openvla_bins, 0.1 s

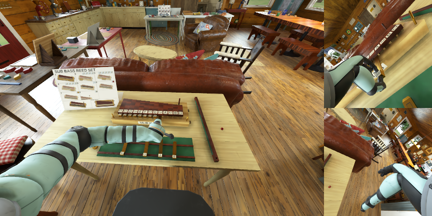R 476 -138 322, 0 69 73, 53 -62 58, 81, tips 13 -10 103, 18 89 104, 3 90 105. L -20 127 697, 0 56 83, 2 83 -56, 5, tips 15 -28 90, 15 -53 91, 5 -37 53. Base. Camera 1449, 0 -69 -73

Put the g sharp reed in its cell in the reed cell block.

128 128 128 128 128 128 255 128 128 128 128 128 128 128 128 128 128 122 134 128 128 128 0 128 128 128 128 128 128 128 128 128 128 128 128
